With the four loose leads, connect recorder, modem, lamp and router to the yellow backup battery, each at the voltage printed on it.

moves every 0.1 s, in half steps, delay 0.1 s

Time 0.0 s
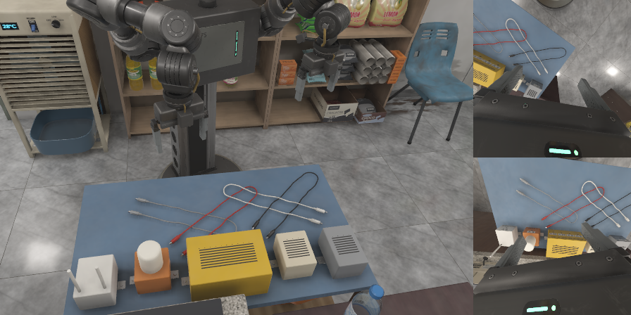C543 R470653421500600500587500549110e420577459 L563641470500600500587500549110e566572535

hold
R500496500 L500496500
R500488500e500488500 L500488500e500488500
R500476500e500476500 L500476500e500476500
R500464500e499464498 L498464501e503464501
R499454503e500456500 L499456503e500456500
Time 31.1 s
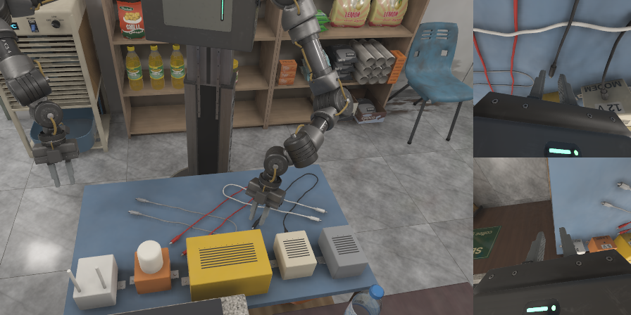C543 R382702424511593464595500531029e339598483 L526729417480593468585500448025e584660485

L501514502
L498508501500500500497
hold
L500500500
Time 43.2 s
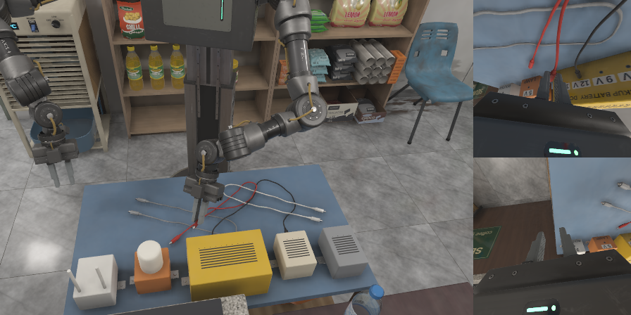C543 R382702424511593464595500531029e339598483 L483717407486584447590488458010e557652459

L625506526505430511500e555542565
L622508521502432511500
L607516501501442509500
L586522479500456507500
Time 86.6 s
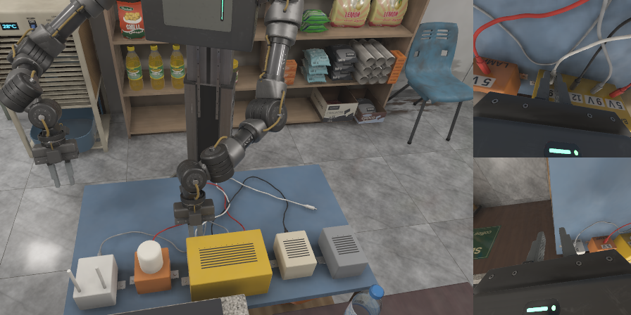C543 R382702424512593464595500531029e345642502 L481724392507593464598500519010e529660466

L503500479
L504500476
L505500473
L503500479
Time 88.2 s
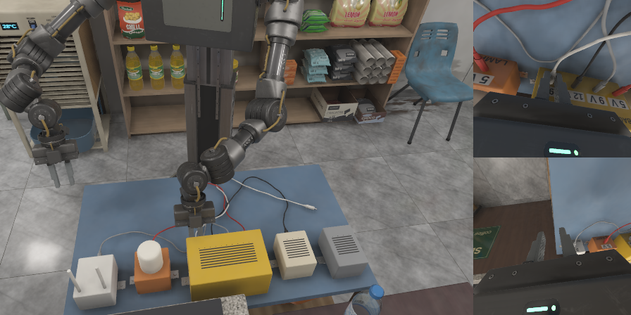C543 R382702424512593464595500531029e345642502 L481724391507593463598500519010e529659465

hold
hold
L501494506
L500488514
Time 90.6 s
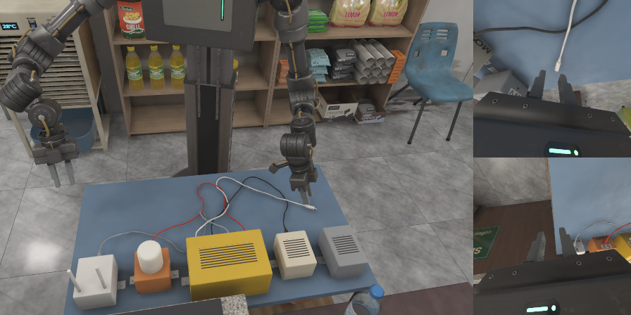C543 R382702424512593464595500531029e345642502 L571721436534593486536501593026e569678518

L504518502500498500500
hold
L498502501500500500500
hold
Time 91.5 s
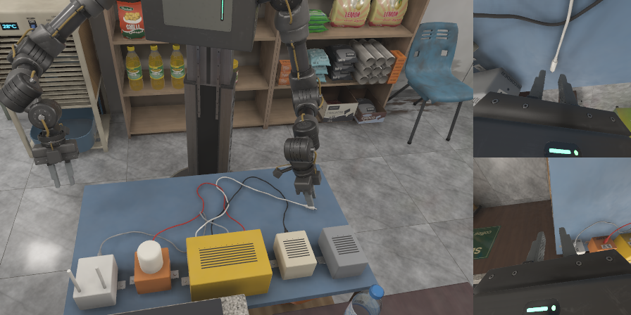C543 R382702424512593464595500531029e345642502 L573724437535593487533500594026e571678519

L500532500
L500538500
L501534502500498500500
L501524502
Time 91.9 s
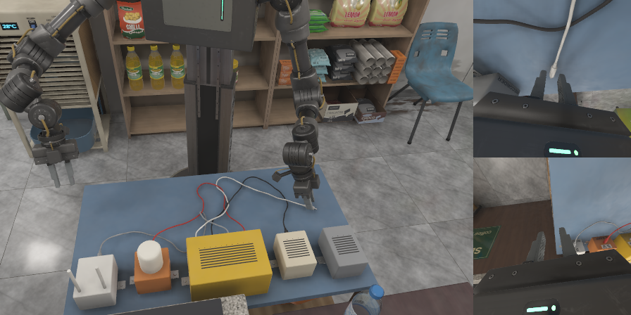C543 R382702424512593464595500531029e345642502 L573730437535593487533500594023e573677519

hold
hold
hold
L500500500500500500477
hold
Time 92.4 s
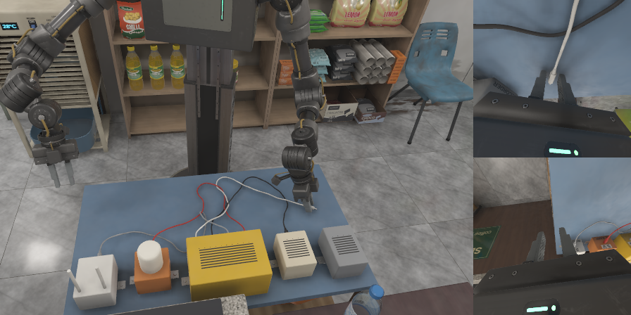C543 R382702424512593464595500531029e345642502 L573733437536593488532500595023e574677518

hold
hold
hold
hold
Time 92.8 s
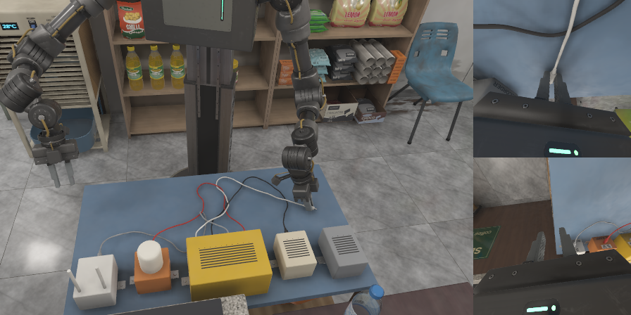C543 R382702424512593464595500531029e345642502 L573733437536593488532500595010e574677518

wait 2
L500490500
L500478500
L500458500500502500500
L501442497500508500500
L508434490500530500500
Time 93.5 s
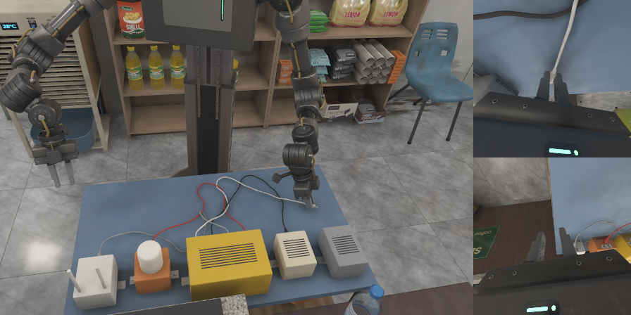C543 R382702424512593464595500531029e345642502 L573729437535593487533500594010e572677519

L514440482500554500500
L518462477500570500500
L521484473500576500500
L521502470500578500500
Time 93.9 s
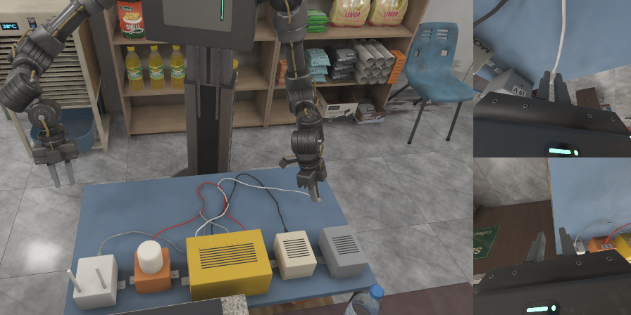C543 R382702424512593464595500531029e345642502 L576718434529593477560501580010e565680522

L523508465499580498500
L523516455499576498500e443500432
L523522443499568498500e487490419
L521524440500546500500e527484434
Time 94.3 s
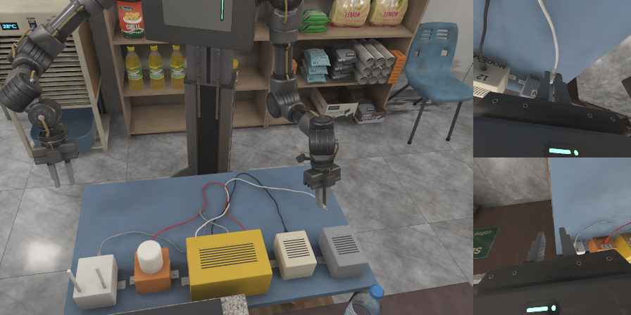C543 R382702424512593464595500531029e345642502 L580719427514593465592501539010e550682515

L516524443500524500500e543484456
L509516459500508500500e543488478
L505510473e528492487
L501504487
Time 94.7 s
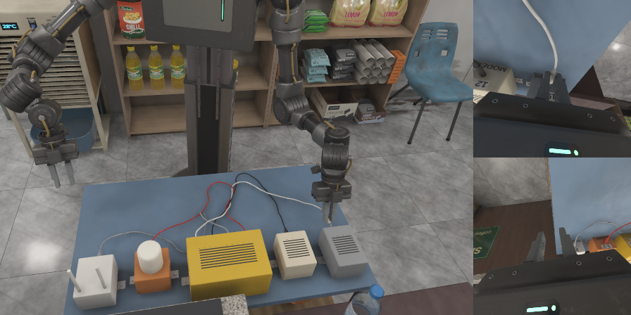C543 R382702424512593464595500531029e345642502 L583724416506593463598500518010e556679505

L501502494
hold
hold
hold
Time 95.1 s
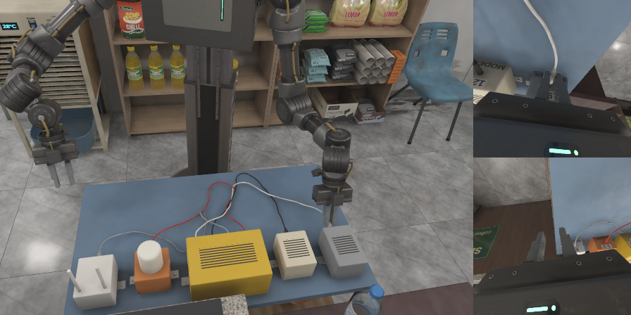C543 R382702424512593464595500531029e345642502 L583724414506593463598501518010e558679505

hold
hold
hold
hold
hold
L500500500
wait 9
L501500494
L503500489501500497500
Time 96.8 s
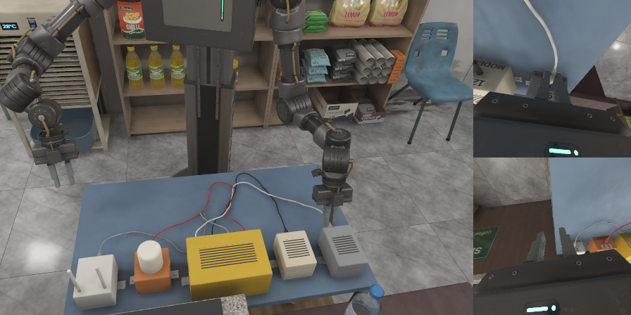C543 R382702424512593464595500531029e345642502 L583724414506593463598501518010e558679504

L505498485
L504498483
L504500483
L502500485
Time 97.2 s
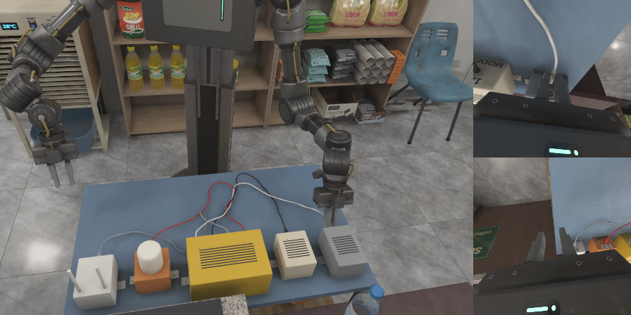C543 R382702424512593464595500531029e345642502 L584724412507593464598499518010e560678503

L503500482
L503500479498500501500
L504500476
L506500475
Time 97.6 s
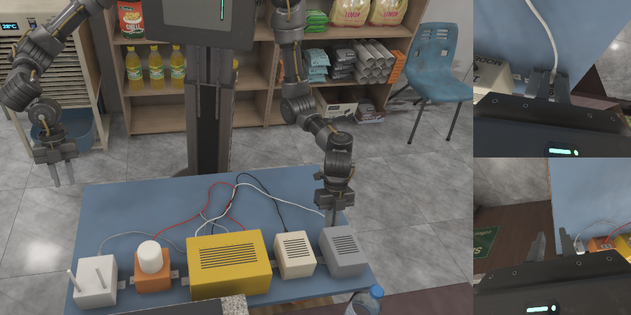C543 R382702424512593464595500531029e345642502 L584724411507593465598499518010e561677501

hold
hold
hold
L503500489
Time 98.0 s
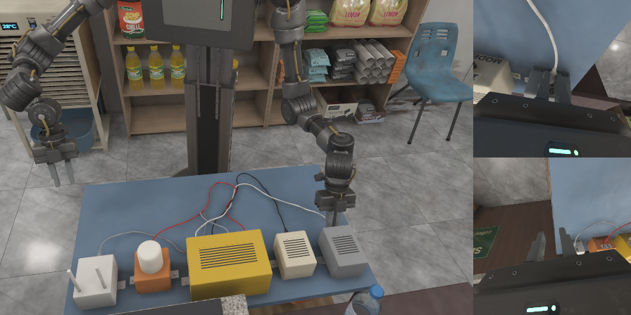C543 R382702425512593464595500531029e345642502 L585724409507593465598500518010e562676500

L502500496
L500500500
L499500503
hold
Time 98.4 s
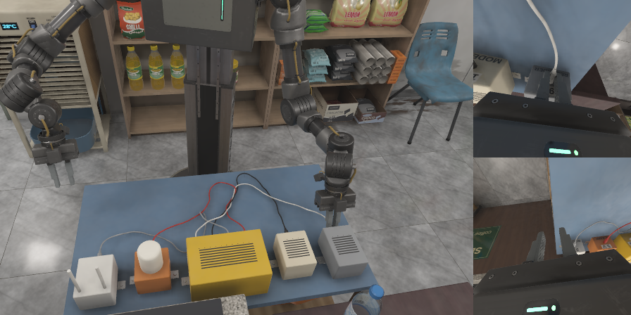C543 R382702424512593464595500531029e345642502 L585725409507593464598500518010e561677501

hold
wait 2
L498500501500500500515
hold
hold
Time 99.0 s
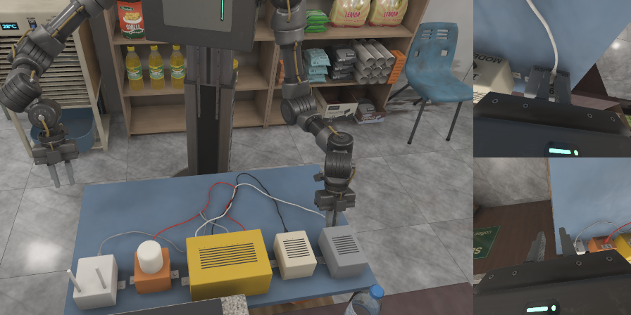C543 R382702424512593464595500531029e345642502 L585725409507593463598500518010e561677501

hold
hold
hold
L500498504
L499492510
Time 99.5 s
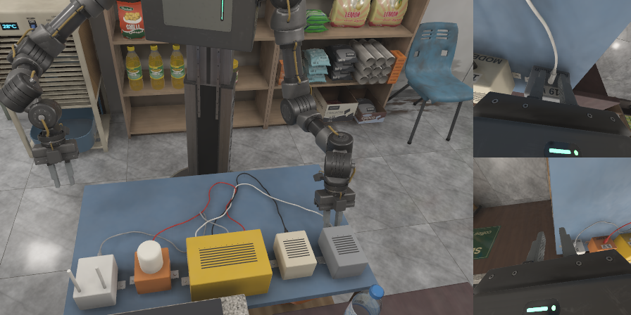C543 R382702424512593464595500531029e345642502 L585725410507593463598500518025e561677502

L496482524
L492468540
L488454557498500501504
L487442570496500500500
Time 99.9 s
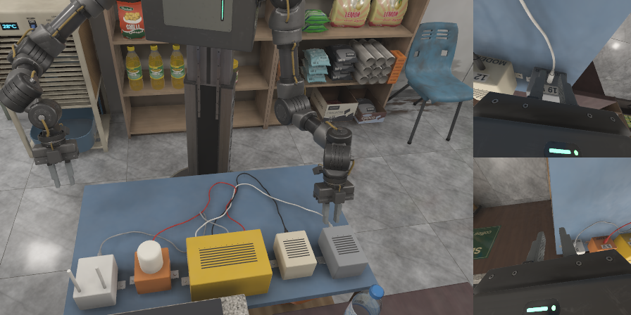C543 R382702424512593464595500531029e345642502 L584720415507593463598500518025e556679503

L488450564
L492474540e419500494
Le468504517
hold
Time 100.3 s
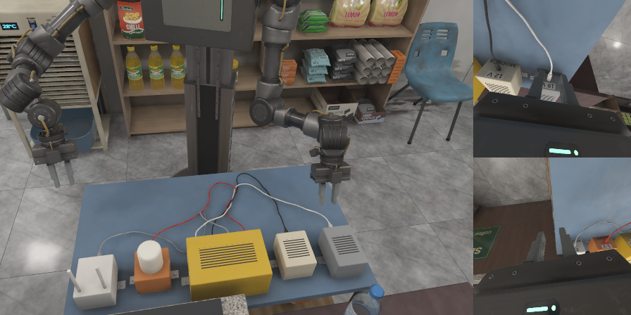C543 R382702424512593464595500531029e345642502 L581712425507592461598500518029e535679500

L503500501e499506524
Le497508525
hold
Le503506519
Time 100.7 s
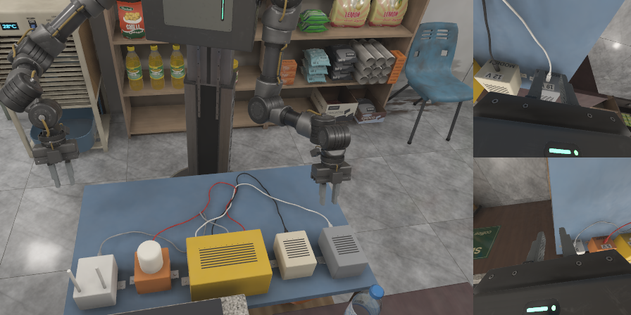C543 R382702424512593464595500531029e345642502 L582713426507592461598501518029e533680505

hold
hold
Le509504514
hold
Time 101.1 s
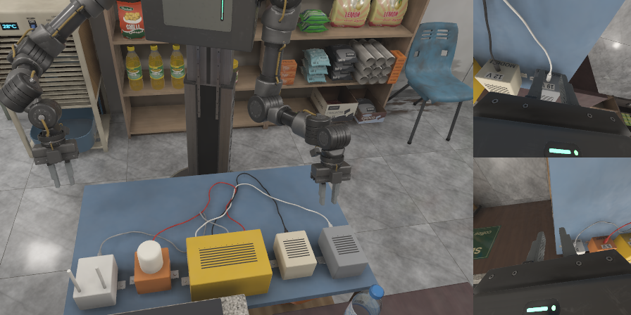C543 R382702424512593464595500531029e345642502 L582713425507592461598500518029e533681507

L497500502499500498505
L495480529496500498500e493504526
L491454565492500498500
L488452567492500498500
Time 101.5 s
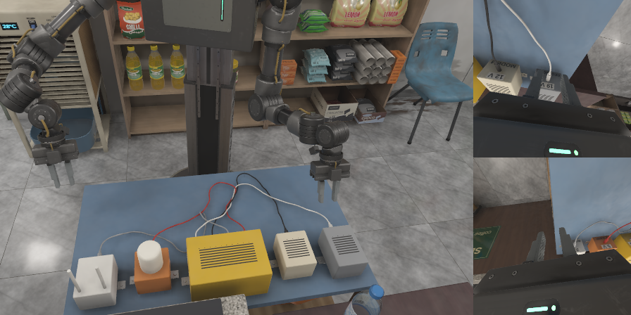C543 R382702424512593464595500531029e345642502 L581710429507591460598500518034e534682510

Le493504530
L498494508e523506518
Le534504512
L501496509498500501504e524504516
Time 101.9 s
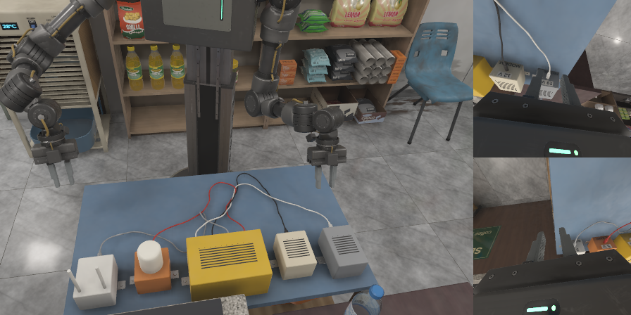C543 R382702424512593464595500531029e345642502 L580705435508590457598499518034e531682516

L493472542493500500500e498502534
L487454565490500499505e482504551
L487454565492500498500e480502550
L492470543494500499500e485500533
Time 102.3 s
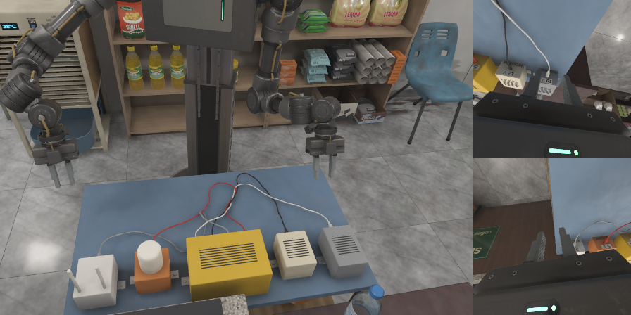C543 R382702424512593464595500531029e345642502 L578700444509588453598500518039e532683523

L497486521e489498516
L500496507e494500506
Le498500501
hold
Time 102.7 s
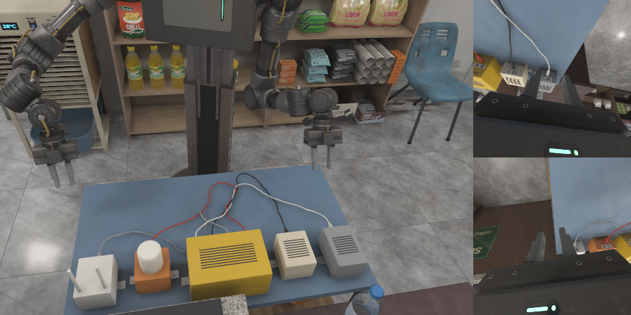C543 R382702424512593464595500531029e345642502 L577697448509587451598500518039e530683527

hold
hold
hold
hold
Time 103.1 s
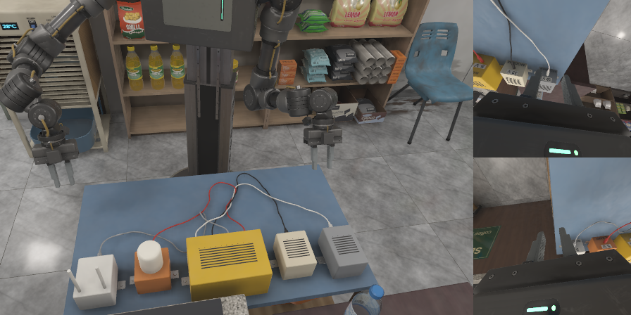C543 R382702424512593464595500531029e345642502 L577697448509587451598500518039e530683527

hold
hold
hold
hold
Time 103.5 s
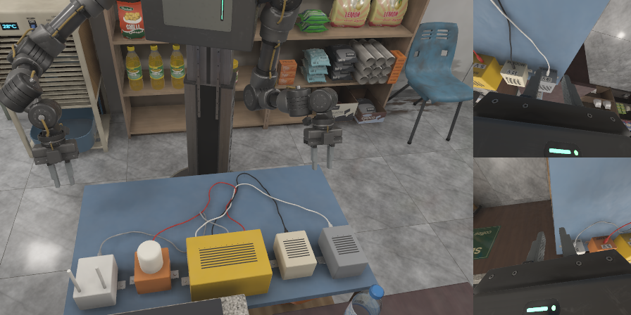C543 R382702424512593464595500531029e345642502 L577697448509587451598500518039e530683527

hold
hold
hold
hold
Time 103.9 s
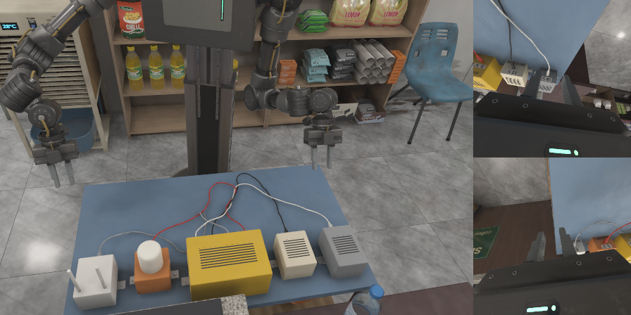C543 R382702424512593464595500531029e345642502 L577697448509587451598500518039e530683527

done
